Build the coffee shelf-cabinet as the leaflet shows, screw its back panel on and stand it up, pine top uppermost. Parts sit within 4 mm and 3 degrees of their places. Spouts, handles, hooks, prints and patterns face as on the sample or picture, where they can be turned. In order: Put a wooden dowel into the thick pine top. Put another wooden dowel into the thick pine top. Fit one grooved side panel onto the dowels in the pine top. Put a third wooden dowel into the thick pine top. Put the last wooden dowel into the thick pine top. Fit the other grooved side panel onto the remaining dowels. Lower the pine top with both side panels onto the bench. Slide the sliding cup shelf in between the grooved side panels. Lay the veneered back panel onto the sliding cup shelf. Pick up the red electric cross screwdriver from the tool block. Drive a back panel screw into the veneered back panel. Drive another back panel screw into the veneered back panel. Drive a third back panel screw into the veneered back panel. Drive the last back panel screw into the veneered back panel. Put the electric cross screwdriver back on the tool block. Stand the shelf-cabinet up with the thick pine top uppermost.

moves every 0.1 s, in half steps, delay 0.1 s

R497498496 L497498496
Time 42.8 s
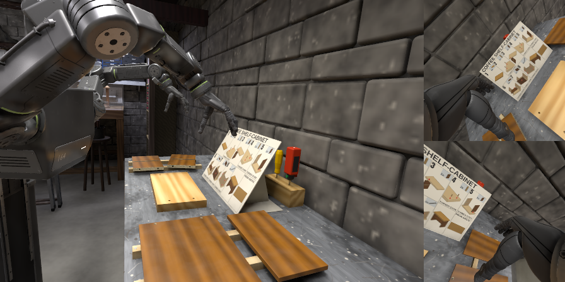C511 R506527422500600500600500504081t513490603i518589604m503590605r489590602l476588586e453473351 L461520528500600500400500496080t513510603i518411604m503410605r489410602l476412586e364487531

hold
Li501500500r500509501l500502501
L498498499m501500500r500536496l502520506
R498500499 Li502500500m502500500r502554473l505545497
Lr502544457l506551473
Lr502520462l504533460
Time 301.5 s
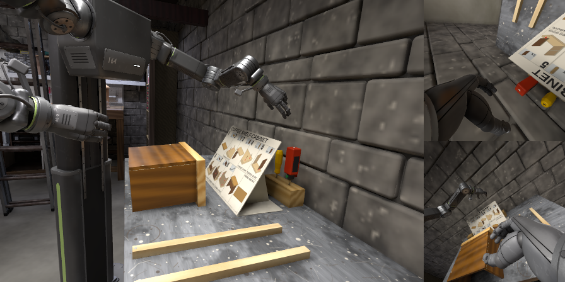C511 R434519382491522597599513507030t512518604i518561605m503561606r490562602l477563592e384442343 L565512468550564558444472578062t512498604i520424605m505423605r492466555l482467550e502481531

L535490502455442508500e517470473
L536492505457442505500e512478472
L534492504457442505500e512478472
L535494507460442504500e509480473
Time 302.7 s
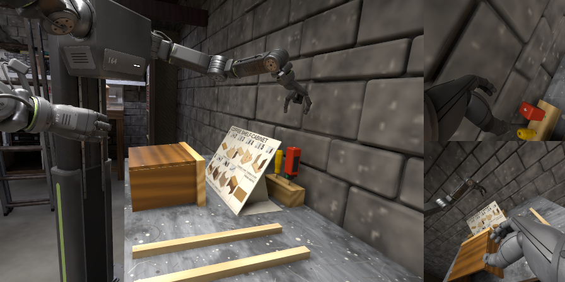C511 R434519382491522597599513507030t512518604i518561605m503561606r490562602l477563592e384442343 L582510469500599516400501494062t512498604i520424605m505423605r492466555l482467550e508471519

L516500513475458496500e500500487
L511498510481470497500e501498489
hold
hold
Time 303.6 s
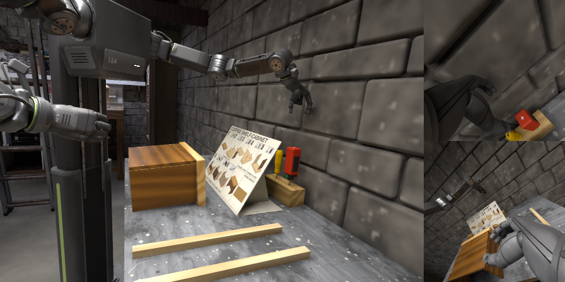C511 R434519382491522597599513507030t512518604i518561605m503561606r490562602l477563592e384442343 L585511470500600500405500468062t512498604i520424605m505423605r492466555l482467550e508470517

R498526504e503528499 L498526504e500528496
R499544502e503546499 L498546504e500544496
R499558502e501562498 L498560504e500554496
R499560502e501562498 L498562504e500556496
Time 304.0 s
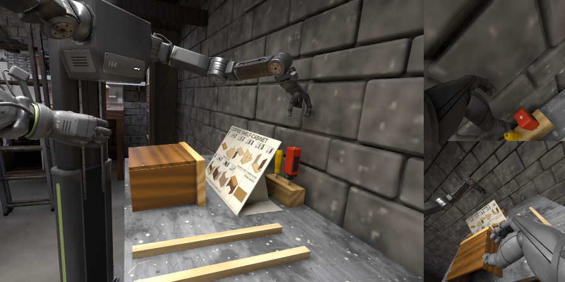C511 R434523382491522597599513507030t512518604i518561605m503561606r490562602l477563592e384446343 L585515471500600500405500469062t512498604i520424605m505423605r492466555l482467550e508474517

R496556503e501560498 L496558503e500554496
R496548503e503550499 L496548503e500550496
R496546503e503550499 L496546503e500548496
R499544502e503548499 L498544504e501548494
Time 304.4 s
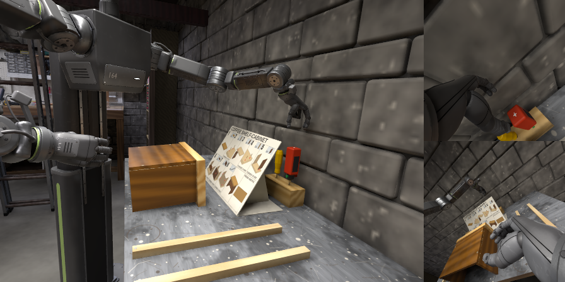C511 R434533382490522597599513507030t512518604i518561605m503561606r490562602l477563592e384456343 L585525471500600500405500469062t512498604i520424605m505423605r492466555l482467550e508484517

R499540502e502544501 L499540502e501544494
R499526502e502530501 L499528502e502536496
hold
hold
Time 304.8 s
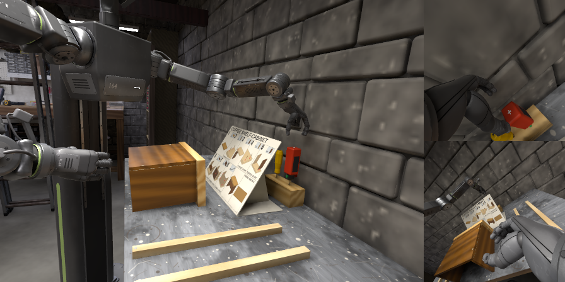C511 R434541382491522597599513507030t512518604i518561605m503561606r490562602l477563592e384464343 L585532470500600500405500469062t512498604i520424605m505423605r492466555l482467550e508491517

R498498504
hold
hold
L499502502t500499500i500501500m500501500
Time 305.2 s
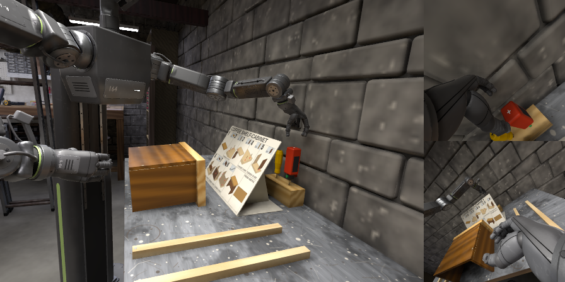C511 R434541382491522597599513507030t512518604i518561605m503561606r490562602l477563592e384464343 L585532471500600500405500468062t512498604i520424605m505423605r492466555l482467550e508492517

L499516502500498500500e499500493
L498532504500494500500e500500491
L498548504e497508489
L498556504500494500500e494516486
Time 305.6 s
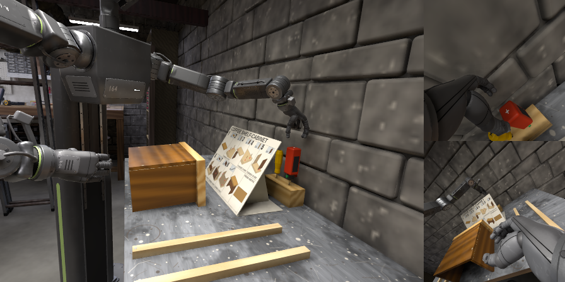C511 R434541382491522597599513507030t512518604i518561605m503561606r490562602l477563592e384464343 L585535470500600500405500467060t512497604i520424605m505424605r492466555l482467550e508492517

L498560504e493522483
L496562503e493524483
L496562503
L497560501
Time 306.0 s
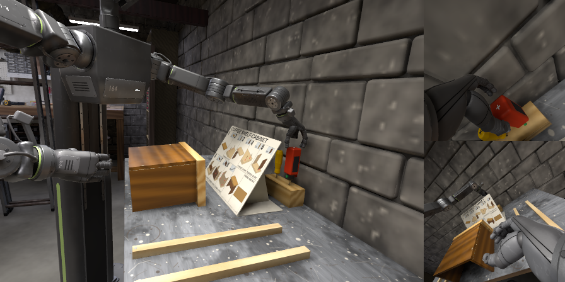C511 R434541382491522597599513507030t512518604i518561605m503561606r490562602l477563592e384464343 L585545471499600500406500465060t512497604i520425605m505424605r492466555l482467550e507496515

L498556504
L498548504
L496532503
hold
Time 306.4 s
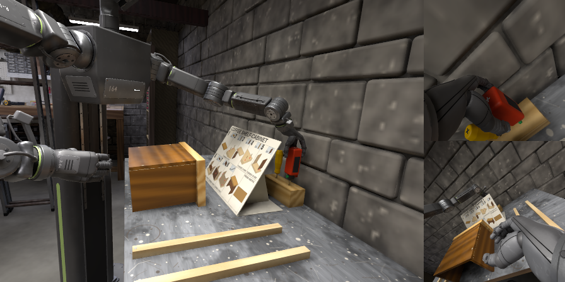C511 R433541382490522597599513507030t512518604i518561605m503561606r490562602l477563592e384464343 L585554471500600500406500465060t512497604i520425605m505424605r492466553l482467550e506499512

Lr500500502
L500502500
hold
hold
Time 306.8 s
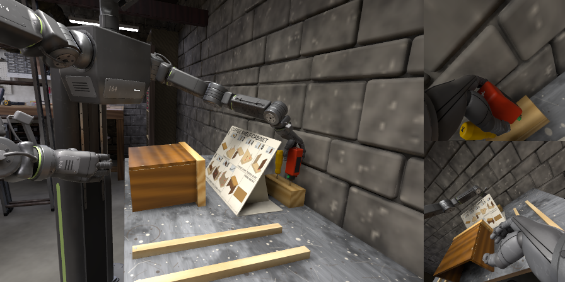C511 R434541382491522597599513507030t512518604i518561605m503561606r490562602l477563592e384464343 L585557471500600500406500465060t512497604i520425605m505424605r492466555l482467550e505500511

hold
Lt500495500i500505500m500504500
Lt500494500i500506500m500505500
Lt500494500i500506500m500505500
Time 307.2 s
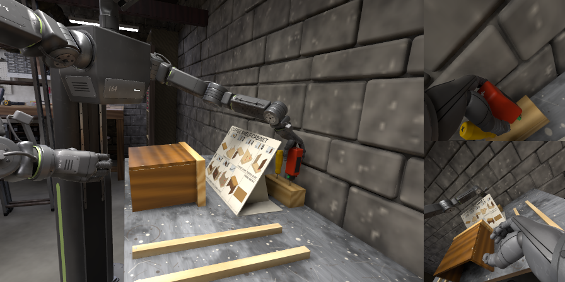C511 R433541382491522597599513507030t512518604i518561605m503561606r490562602l477563592e384464343 L585557471500600500406500465058t512496604i520426605m505425605r492466556l482467550e505500511

Lt500495500i500505500m500505500r499500500
Lt500495500i500501500m500505500r499500500
Lt500495500m500505500r500499500
Lt500496500i500499500m500505500r501500500
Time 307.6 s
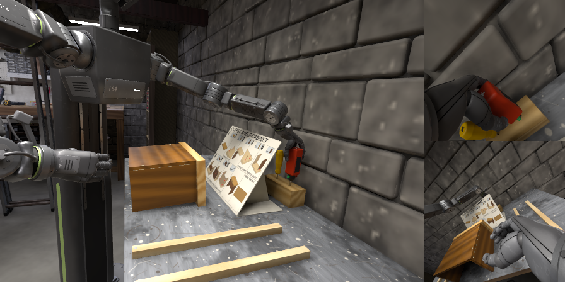C511 R433541382491522597599513507030t512518604i518561605m503561606r490562602l477563592e384464343 L585557471500600500406500465045t512489604i520431605m505432605r491466555l482467550e505500511

Lt500496500m500505500
Lt500496500m500499500
Lt500499500i500501500m500501500
Lt501487498i500508500m500508498r500500499l500500499
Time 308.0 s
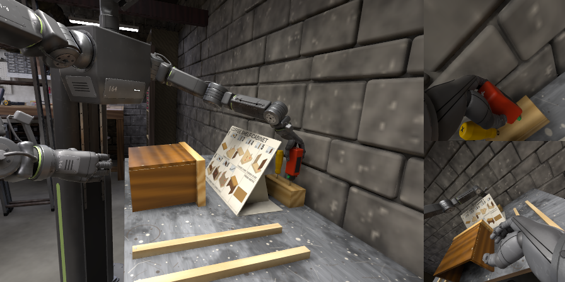C511 R434541382491522597599513507030t512518604i518561605m503561606r490562602l477563592e384464343 L585557471500600500406500465041t513486604i520430605m505434606r492466555l482467550e505500511

Lt502475493i499514498m500515495r500500498l500500498
Lt503468489i499518497m499518494r500500497l501500498
Ll501500498
Lt502472491i499514498m499516496r500500498l501500498
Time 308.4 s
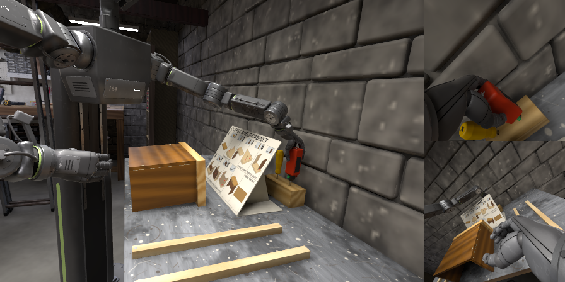C511 R434541382491522597599513507030t512518604i518561605m503561606r490562602l477563592e384464343 L585557471500600500406500465037t513484604i520433605m505435605r492466553l482467548e505500511

Lt501476493i499512498m500513496r500500498
Lt501472491i499514498m500515496r499500498l500500498
Lt501476494i499512499m500513497r499500498l500500498
L499492502r500500498
L499474502t500475493m500513496r500500498l500500498
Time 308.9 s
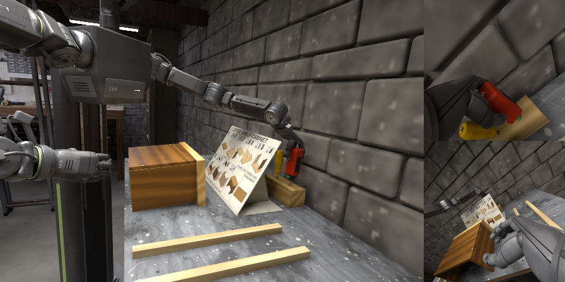C511 R434541382491522597599513507030t512518604i518561605m503561606r490562602l477563592e384464343 L585557471500600500406500465037t513484604i520433605m505436605r492466551l482467545e505500511

L499450502r500500498
L498426504t501471491i499513498m500514496r500500498l500499499
L495410504t502468489i499515497m499516495r500500498
L495408504t502466487i499516497m499517494r500500498e510462515
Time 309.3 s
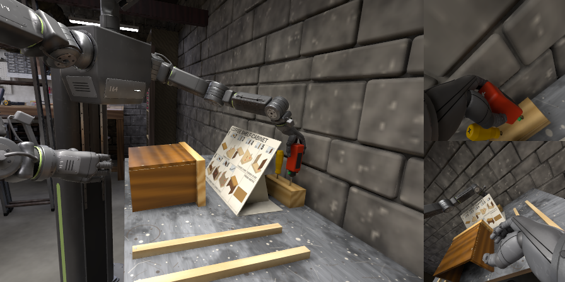C511 R434541382491522597599513507030t512518604i518561605m503561606r490562602l477563592e384464343 L585551470500600500406500465037t513485605i520434605m506436605r492466550l482467544e506498514

L495408506l500499499e514450516
L487408511500502500500r500499498e514444530
L478402520500504500500e513424549
L464390533500508500500e508402572
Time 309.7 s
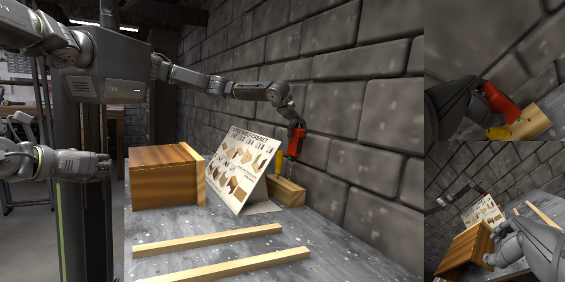C511 R434541382491522597599513507030t512518604i518561605m503561606r490562602l477563592e384464343 L585536471500600500406500465036t512484604i520434605m505436605r492466548l482465543e508491518

L456382545500510500500e502382582
L452376554500512500500r499499499e491382581
L452378558499514502500e478388581
L454382566499516502500e469402581
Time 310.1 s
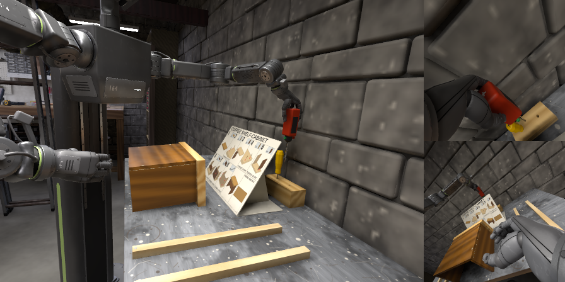C511 R434541382490522597599513507030t512518604i518561605m503561606r490562602l477563592e383464343 L578516477501600500404501470036t512484604i520434605m505436605r492465547l482465543e509473532

L456400581499520502500e457424590
L460432603500522500500
L461470622500522500500
L464506630498520499500
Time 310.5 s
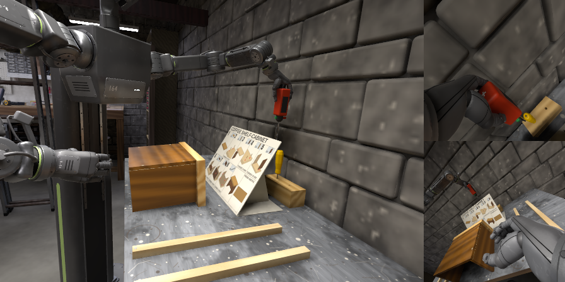C511 R434541382490522597599513507030t512518604i518561605m503561606r490562602l477563592e383464343 L571499490501600500402501481036t512484604i520434605m505436605r491464547l482465543e502459548

L463530632498518499500
L462546629500514500500
L461552626500512500500
L460554624500510500500
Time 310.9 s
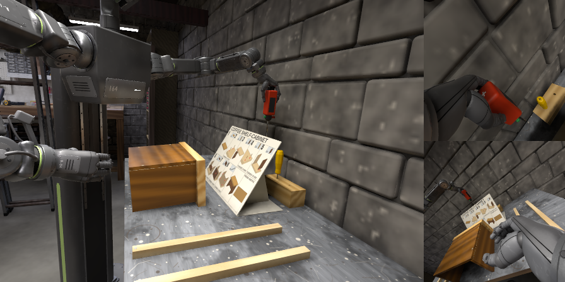C511 R434541382491522597599513507030t512518604i518561605m503561606r490562602l477563592e383464343 L565503512502600499400502492036t512484604i520434605m505436605r491464547l482465543e489465568

L459556621500508500500
L457556622500508500500
L455556621500506500500
L455554621500506500500
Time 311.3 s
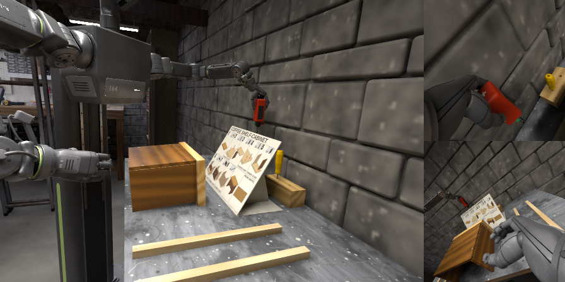C511 R434541382491522597599513507030t512518604i518561605m503561606r490562602l477563592e383464343 L558513533502600499400502498036t512484604i520434605m505436605r491464547l482465543e474472581

L453552620500506500500e413526536
L453552620500506500500e414528532
L453552620500506500500t505467488i498516497
L452552622500506500500
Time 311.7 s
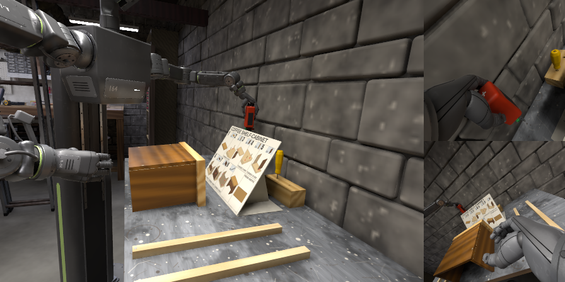C511 R434541382491522597599513507030t512518604i518561605m503561606r490562602l477563592e383464343 L551523554502600498400502502036t512484604i520434605m505436605r491464547l482465543e458476588

L450550621
L449550620500504500500
L450548618503504499500
L451546615503504499500e455520504
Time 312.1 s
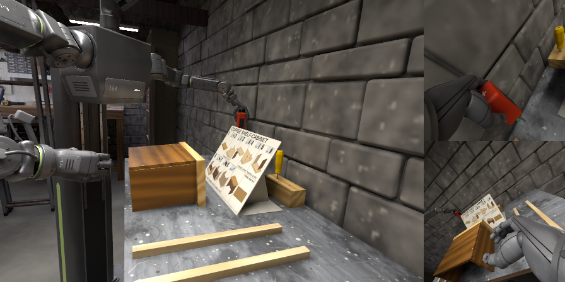C511 R434541382491522597599513507030t512518604i518561605m503561606r490562602l477563592e383464343 L543533575502600498400502505036t513484604i519434605m505436605r491464547l482465543e446479591

L455542603502504501500e463522501
L464532583500504500500e473520500
L473522560e487510500
L485510533
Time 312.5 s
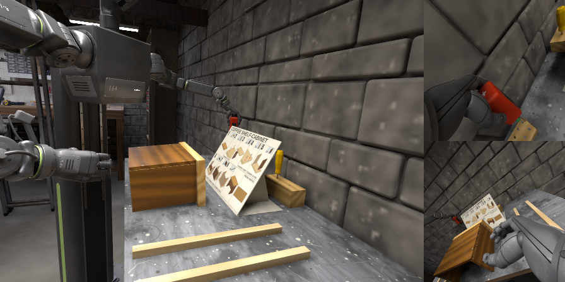C511 R434541382491522597599513507030t512518604i518561605m503561606r490562602l477563592e383464343 L535541594502600498400502507036t513484604i519434605m505436605r491464547l482465543e439482592

hold
hold
hold
Lt502467488
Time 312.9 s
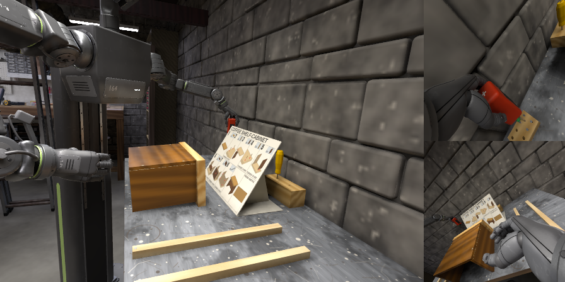C511 R434541382490522597599513507030t512518604i518561605m503561606r490562602l477563592e383464343 L534543598502600498400502508036t513484604i519434605m505436605r491464547l482465543e438483591

hold
L496494498
hold
hold
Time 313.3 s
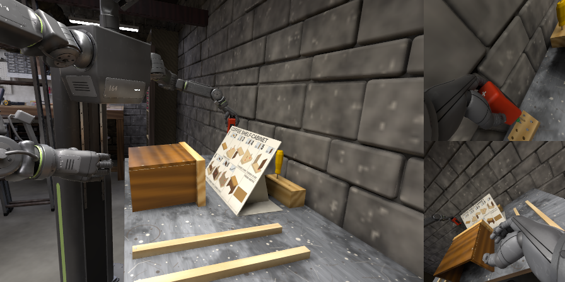C511 R434541382490522597599513507030t512518604i518561605m503561606r490562602l477563592e383464343 L534542598502600498400502508036t512484604i519434605m505436605r491464547l482465543e438483592

hold
L495508497496500498500
L494518499494500499500
L494524499491500500500
L494522499491500500500
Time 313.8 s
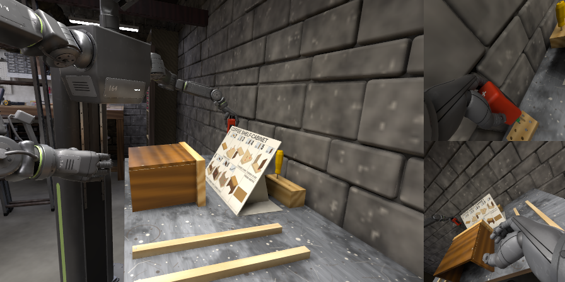C511 R434541382491522597599513507030t512518604i518561605m503561606r490562602l477563592e383464343 L533544597502600497400503508036t512484604i519434605m505436605r491464547l482465543e438483591

L495514497
L496506498497500501500
hold
hold
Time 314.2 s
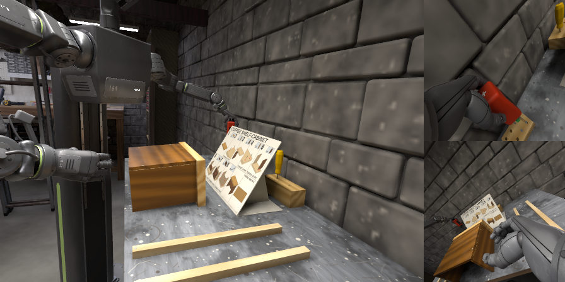C511 R434541382491522597599513507030t512518604i518561605m503561606r490562602l477563592e383464343 L533547597502600493400503508036t512484604i519434605m505436605r491464547l482465543e439485591

hold
L496496500
L496498500
L496500500
L498502499
